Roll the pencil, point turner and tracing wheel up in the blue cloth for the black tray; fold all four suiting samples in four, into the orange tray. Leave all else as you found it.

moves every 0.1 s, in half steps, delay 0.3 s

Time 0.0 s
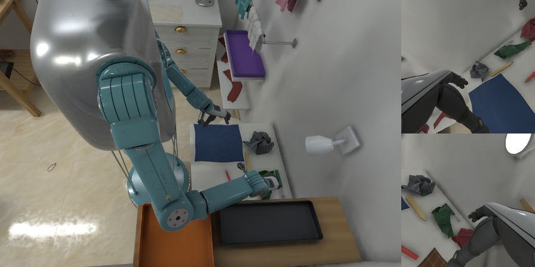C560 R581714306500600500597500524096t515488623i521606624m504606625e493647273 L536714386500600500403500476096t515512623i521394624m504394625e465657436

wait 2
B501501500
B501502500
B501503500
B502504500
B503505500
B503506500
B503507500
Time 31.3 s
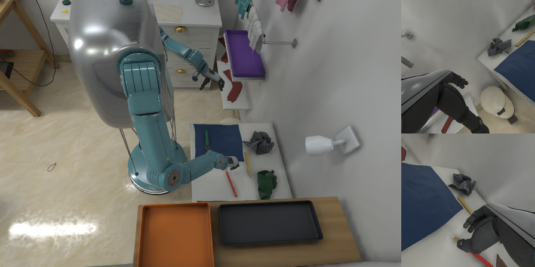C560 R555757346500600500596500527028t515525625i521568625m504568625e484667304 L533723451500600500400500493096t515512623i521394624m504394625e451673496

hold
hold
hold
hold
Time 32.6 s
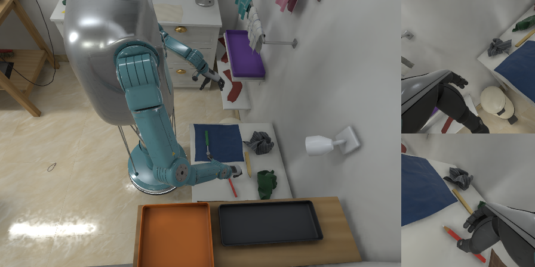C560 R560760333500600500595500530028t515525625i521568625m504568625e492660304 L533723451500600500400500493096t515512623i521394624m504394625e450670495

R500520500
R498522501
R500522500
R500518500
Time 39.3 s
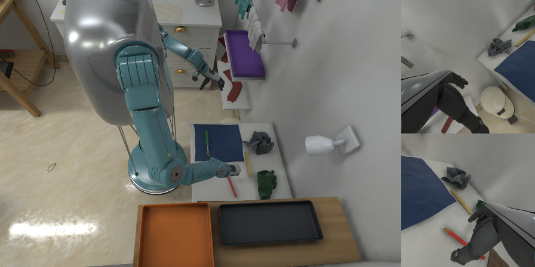C560 R558758336499600500597501525047t515505622i515591625m507544575e487662304 L533723451500600500400500493096t515512623i521394624m504394625e450670495

R507506490t501513494i501490492
R505506491500498500500i501490497
R505506491500496500500i501495500
R505506491t501505500i501495500
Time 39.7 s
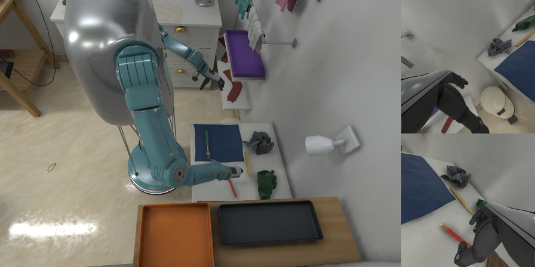C560 R559759334499600500596500526025t516519607i516575608m507544575e489661304 L533723451500600500400500493096t515512623i521394624m504394625e450670495

R507506490500498500500t500500501i500499500
R504506489500498500500t500499499i501494498m500500498
R504506489t500497500i500498500m500500499
R505506491500498500500t500502499i500499500
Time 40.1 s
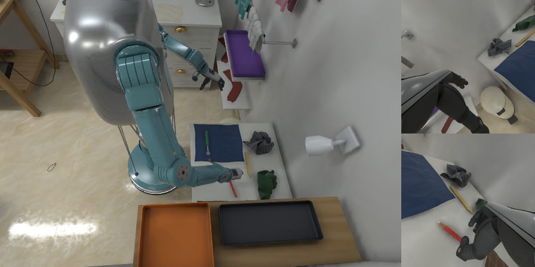C560 R560760332499600500596500528015t517527607i517569608m507544575e492660304 L533723451500600500400500493096t515512623i521394624m504394625e450670495

R505506491500496500500t501509497i501493497m500500499
R506504493t500501500i500499500m500500501
Rt500502500i500497500m499500500
R500500500t500498502i499503502m500500501
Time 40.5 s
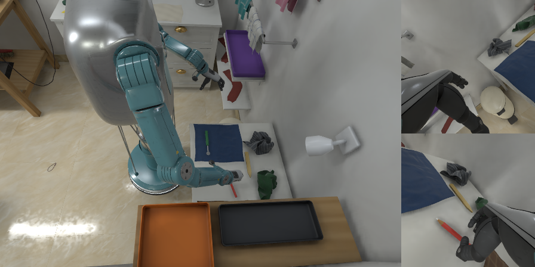C560 R561762330500600500595500530012t517528606i518565607m507544573e494659305 L533723451500600500400500493096t515512623i521394624m504394625e450670495

hold
hold
R500510500
R500520500
R500524500
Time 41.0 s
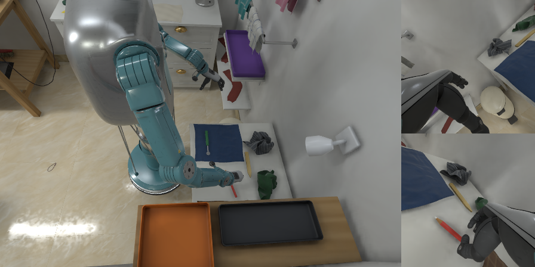C560 R561762329500600500595500531011t517529607i518565608m507544574e495659305 L533723451500600500400500493096t515512623i521394624m504394625e450670495

R501522497
R501522497
R501522497
R500522500
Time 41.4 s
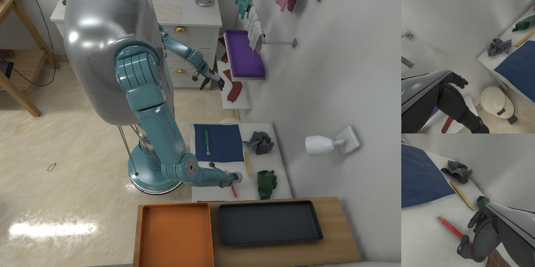C560 R561766329500600500595500531011t517528607i517565608m507544574e497661309 L533723451500600500400500493096t515512623i521394624m504394625e450670495

R502520499
R502512499500498500500
hold
hold
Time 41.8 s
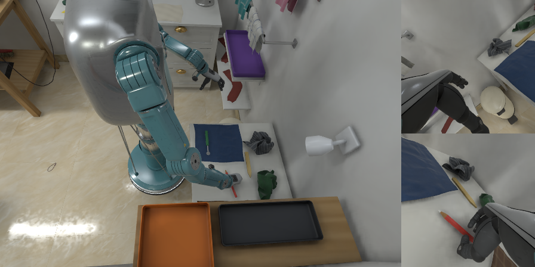C560 R561770329500600500595500531011t517528607i517565608m507544574e501663315 L533723451500600500400500493096t515512623i521394624m504394625e450670495

hold
R499504498
R499506498
hold
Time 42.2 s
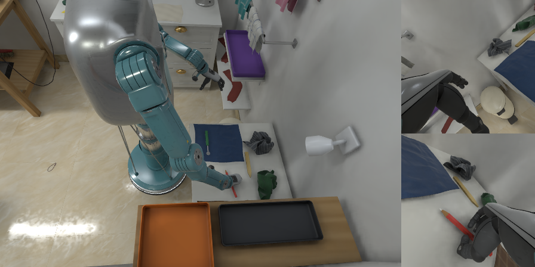C560 R562771329500600500595500532011t517528607i517565608m507544574e502663316 L533723451500600500400500493096t515512623i521394624m504394625e450670495

hold
hold
R501502502
R501504502
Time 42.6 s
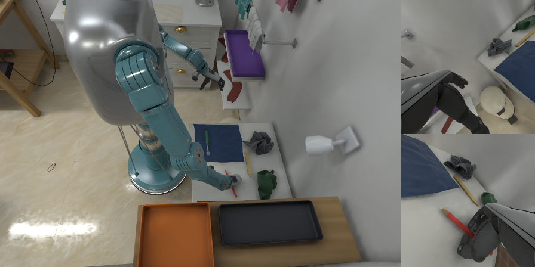C560 R562772328500600500595500532011t517528607i517565608m507544574e502663317 L533723451500600500400500493096t515512623i521394624m504394625e450670495

hold
R500502500
hold
Ri500501501
Rt500503500i500498501
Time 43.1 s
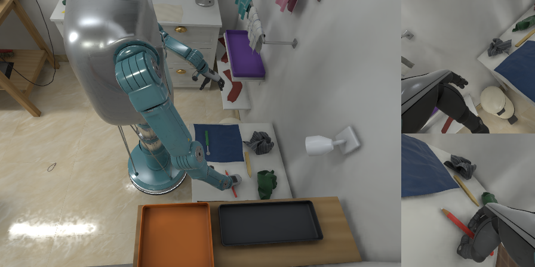C560 R562772329500600500595500532011t517528607i518565607m507544574e503664318 L533723451500600500400500493096t515512623i521394624m504394625e450670495

Rt500505500i500496501
Ri500495501
Ri500495500
Rt500502500i500495500
Ri500495500
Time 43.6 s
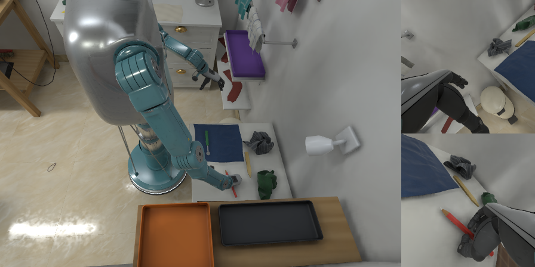C560 R562772329500600501595500532005t517533607i518561608m507544574e503664319 L533723451500600500400500493096t515512623i521394624m504394625e450670495

Rt500502500i500495500
Rt500499499i500499499
Rt501502498i501498498m500500497
hold
Rt500503498i500497499m500500497
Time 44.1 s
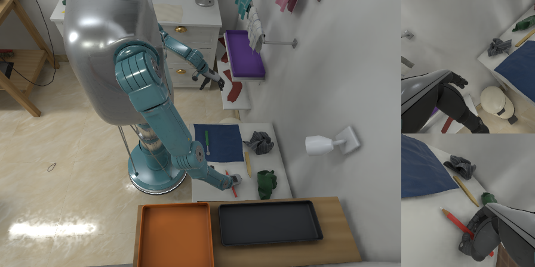C560 R562772329500600501595500532002t517534607i518557608m507544574e503664319 L533723451500600500400500493096t515512623i521394624m504394625e450670495

Rt500503499m500500497
Rm500500497
Rm500500497
Rm500500497
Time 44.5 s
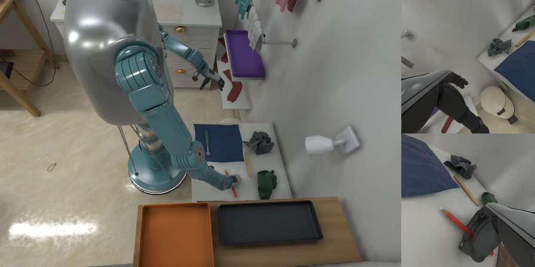C560 R562773329500600500595500532001t518534605i519557607m507544571e503664319 L533723451500600500400500493096t515512623i521394624m504394625e450670495

hold
Rm500500497
hold
R499496498
R499490498
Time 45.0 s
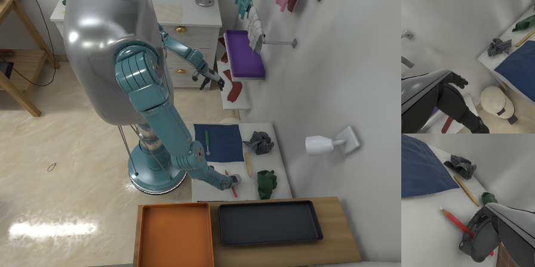C560 R562772329500600500595500532001t518534606i519557607m507544566e503664319 L533723451500600500400500493096t515512623i521394624m504394625e450670495

R500486500
R500484500t500503499i500497499
R500482500
R500484500
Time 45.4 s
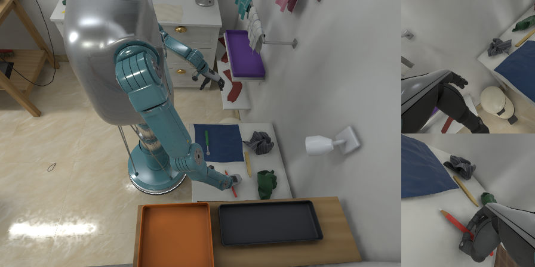C560 R561771328500600500595500532001t518535606i519557607m507544565e501663315 L533723451500600500400500493096t515512623i521394624m504394625e450670495

R500484500
R500486500i500496498
R500492500i501496498
hold
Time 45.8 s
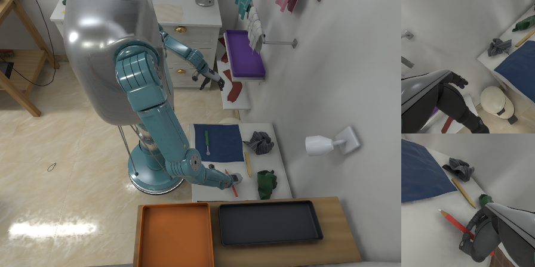C560 R562767328500600500595500532000t518535606i519556608m507544565e499661310 L533723451500600500400500493096t515512623i521394624m504394625e450670495

hold
hold
R493490518500502500500
R487478536500506500500
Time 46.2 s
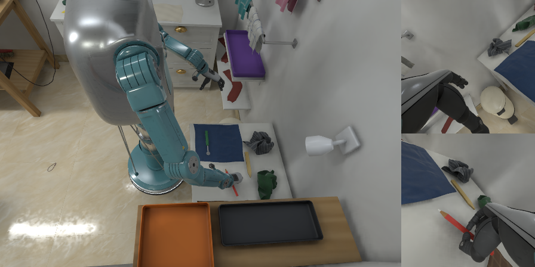C560 R562766328500600500595500532000t518535606i519556608m507544565e498661309 L533723451500600500400500493096t515512623i521394624m504394625e450670495

R484472544500506500500
R484474544499506498500
R479486555500508500500
R473496567500508500500
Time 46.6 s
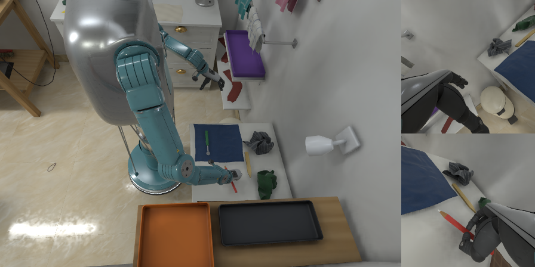C560 R559763334499600500596500529000t518535606i519556608m507544565e491663307 L533723451500600500400500493096t515512623i521394624m504394625e450670495

R467500574500508500500
R467500574500508500500
R468500571500510500500
R469500573499510498500
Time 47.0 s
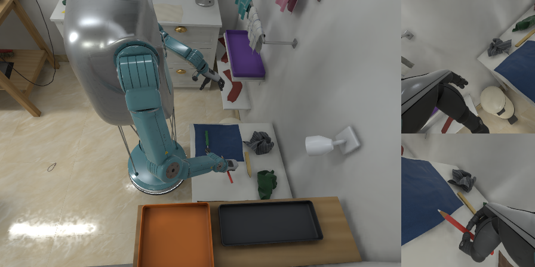C560 R553761349500600500597500523000t518535606i519556608m507544565e481669313 L533723451500600500400500493096t515512623i521394624m504394625e450670495

R467500574499508498500
R467500574500508500500
R467500574500508500500
R470500575500508500500e478512554
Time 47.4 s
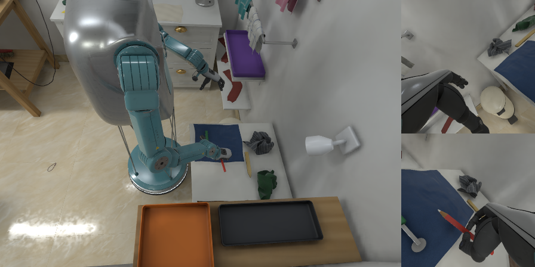C560 R546761365500600500599500516000t518535606i519556608m507544565e471675324 L533723451500600500400500493096t515512623i521394624m504394625e450670495

R467500574500508500500e490506542
R470502570500508500500e498504531
R475506553500506500500e505504522
R482512534500504500500e510502513
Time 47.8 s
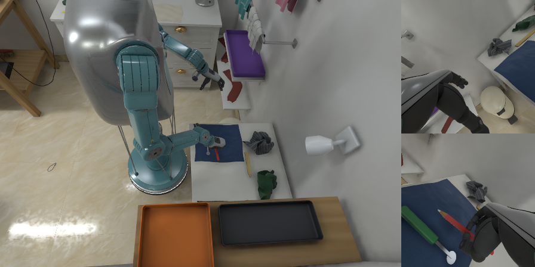C560 R540761378500600500599500511000t518535606i519556608m507544565e466677335 L533723451500600500400500493096t515512623i521394624m504394625e450670495

R484514524e506502515
R487514521500502500500e502502519
R490516513
R496518506
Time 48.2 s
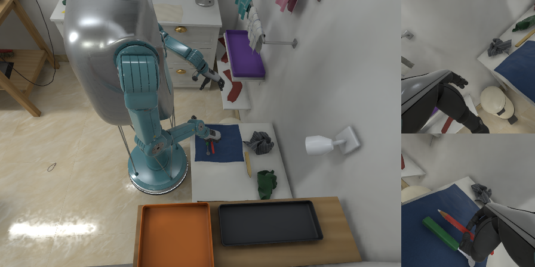C560 R536763387500600500600500507000t518535606i519556608m507544565e467678340 L533723451500600500400500493096t515512623i521394624m504394625e450670495

R500520500
R501518497
hold
hold
